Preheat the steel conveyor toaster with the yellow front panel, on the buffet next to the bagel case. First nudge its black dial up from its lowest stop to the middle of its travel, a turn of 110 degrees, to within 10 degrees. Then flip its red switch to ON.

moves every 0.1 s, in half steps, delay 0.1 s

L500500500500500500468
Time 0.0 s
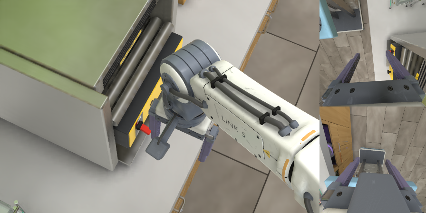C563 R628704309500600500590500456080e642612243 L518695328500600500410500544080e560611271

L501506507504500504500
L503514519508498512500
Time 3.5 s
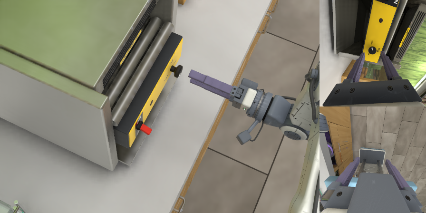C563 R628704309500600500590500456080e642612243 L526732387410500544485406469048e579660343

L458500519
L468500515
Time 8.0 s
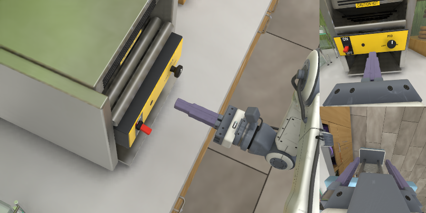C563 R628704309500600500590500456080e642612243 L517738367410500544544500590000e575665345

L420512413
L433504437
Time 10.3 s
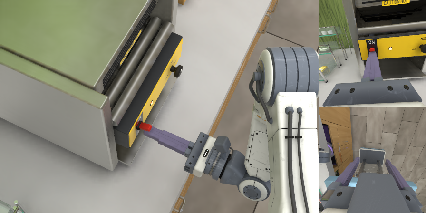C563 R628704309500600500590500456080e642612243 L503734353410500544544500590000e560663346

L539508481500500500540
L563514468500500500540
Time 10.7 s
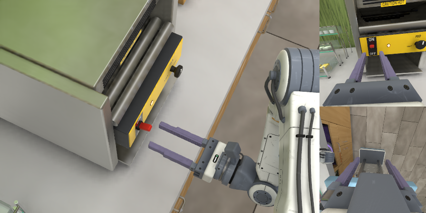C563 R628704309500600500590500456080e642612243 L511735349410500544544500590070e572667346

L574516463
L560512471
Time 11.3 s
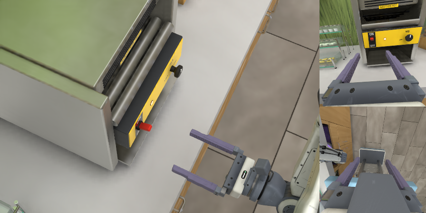C563 R628704309500600500590500456080e642612243 L523738343410500544544500590080e591671343

hold
hold
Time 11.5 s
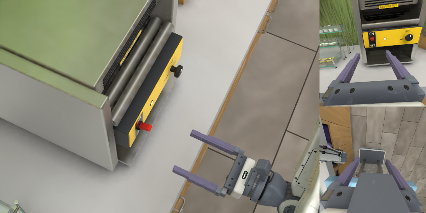C563 R628704309500600500590500456080e642612243 L523738343410500544544500590080e591671343

hold
hold
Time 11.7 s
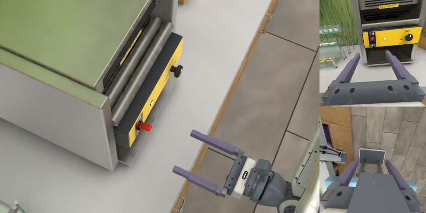C563 R628704309500600500590500456080e642612243 L523738343410500544544500590080e592671343

hold
hold
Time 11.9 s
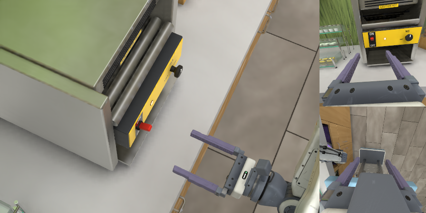C563 R628704309500600500590500456080e642612243 L523738343410500544544500590080e592671343

hold
hold
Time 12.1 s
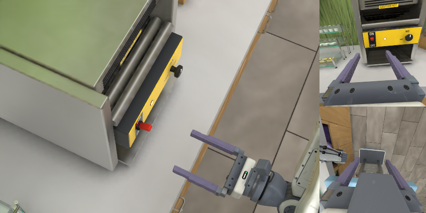C563 R628704309500600500590500456080e642612243 L523738343410500544544500590080e591671343

hold
hold
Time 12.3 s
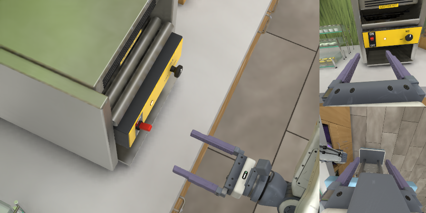C563 R628704309500600500590500456080e642612243 L523738343410500544544500590080e591671343

hold
hold
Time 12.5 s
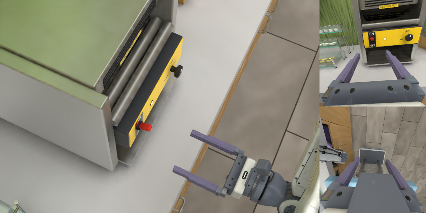C563 R628704309500600500590500456080e642612243 L523738343410500544544500590080e591671343

hold
hold
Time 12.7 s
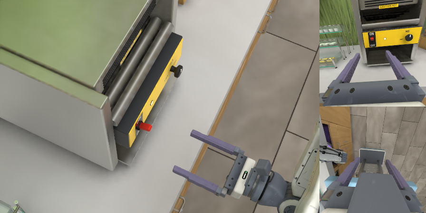C563 R628704309500600500590500456080e642612243 L523738343410500544544500590080e591671343

hold
hold
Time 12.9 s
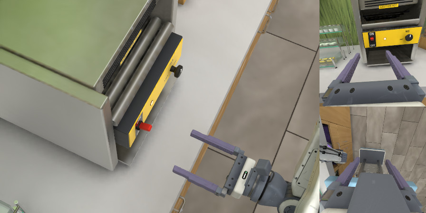C563 R628704309500600500590500456080e642612243 L523738343410500544544500590080e591671343

hold
hold
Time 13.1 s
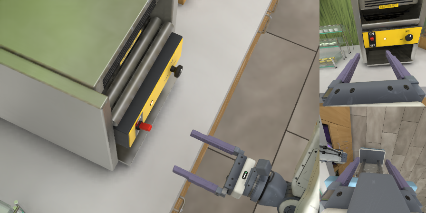C563 R628704309500600500590500456080e642612243 L523738343410500544544500590080e591671343

hold
hold
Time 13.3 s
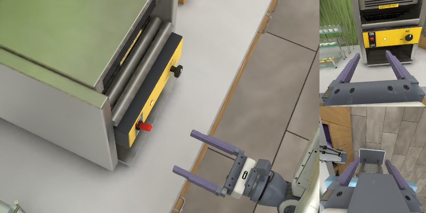C563 R628704309500600500590500456080e642612243 L523738343410500544544500590080e591671343

hold
hold
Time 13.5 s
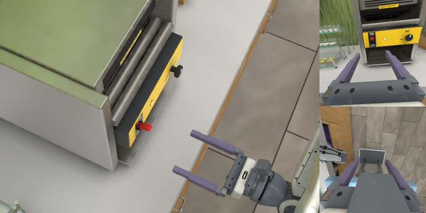C563 R628704309500600500590500456080e642612243 L523738343410500544544500590080e591671343

hold
hold
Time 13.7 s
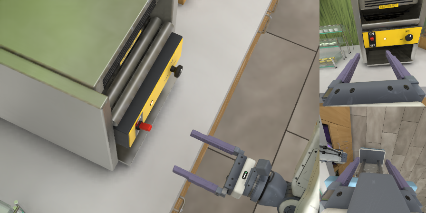C563 R628704309500600500590500456080e642612243 L523738343410500544544500590080e591671343

hold
hold
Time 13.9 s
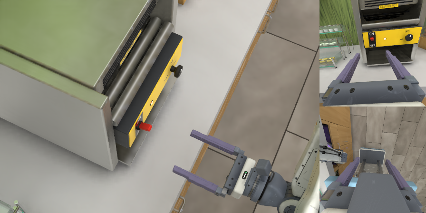C563 R628704309500600500590500456080e642612243 L523738343410500544544500590080e591671343

done
